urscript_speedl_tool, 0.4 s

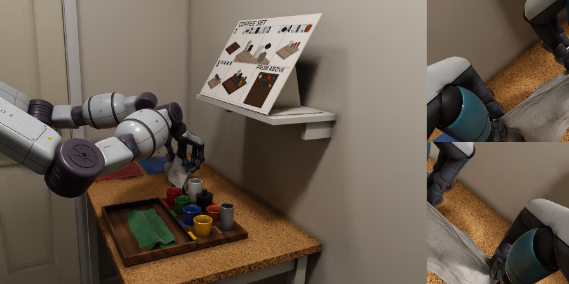R -75 458 1325, 0 100 0, 79 0 61, 0, tips 20 49 153, 26 62 154, 6 61 153. L -145 454 1463, 1 100 0, -96 1 -29, 0, tips 21 -47 153, 30 -63 155, 6 -61 153. Base. Camera 570, 1 26 97, 100 -4 0

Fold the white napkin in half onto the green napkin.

speedl(in_tool([0.030, -0.068, -0.060, -0.01, 0.00, 0.02]), a=5) # right
rq_move(255) # right
set_thumb([0.000, 0.000, 0.000]) # right
set_index([0.000, 0.000, 0.000]) # right
set_middle([0.000, 0.000, 0.000]) # right
speedl(in_tool([-0.009, 0.075, -0.058, -0.01, 0.00, -0.02]), a=5) # left
rq_move(255) # left
set_thumb([0.000, 0.000, 0.000]) # left
set_index([0.000, 0.000, 0.000]) # left
set_middle([0.000, 0.000, 0.000]) # left
set_base([0.000, 0.000, 0.000])
